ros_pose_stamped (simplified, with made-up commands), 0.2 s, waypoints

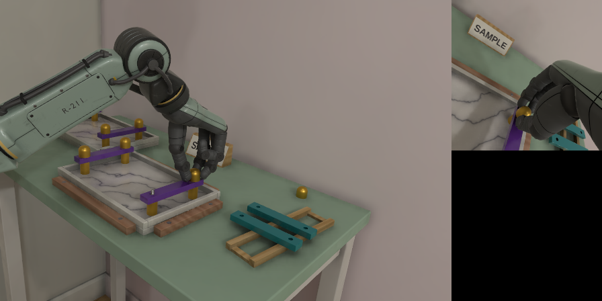R 625 -140 935, 4 0 -100, 100 -5 4, 14, tips 19 39 148, 31 71 150, 8 73 150, -13 49 74. Camera 153 -648 1228, 70 63 -33, 69 -72 9
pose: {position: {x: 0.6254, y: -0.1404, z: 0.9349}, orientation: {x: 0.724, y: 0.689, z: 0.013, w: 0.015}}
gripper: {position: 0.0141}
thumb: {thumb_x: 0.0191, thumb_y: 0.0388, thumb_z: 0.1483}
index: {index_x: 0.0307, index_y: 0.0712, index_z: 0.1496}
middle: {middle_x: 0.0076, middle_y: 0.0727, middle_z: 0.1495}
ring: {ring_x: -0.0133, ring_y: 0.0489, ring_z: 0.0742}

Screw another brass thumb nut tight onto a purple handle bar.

pose: {position: {x: 0.6263, y: -0.1409, z: 0.9347}, orientation: {x: 0.779, y: 0.627, z: 0.011, w: 0.016}}
gripper: {position: 0.0004}
thumb: {thumb_x: 0.0231, thumb_y: 0.0718, thumb_z: 0.1343}
index: {index_x: 0.0277, index_y: 0.0562, index_z: 0.1436}
middle: {middle_x: 0.0066, middle_y: 0.0577, middle_z: 0.1425}
ring: {ring_x: -0.0133, ring_y: 0.0499, ring_z: 0.0712}
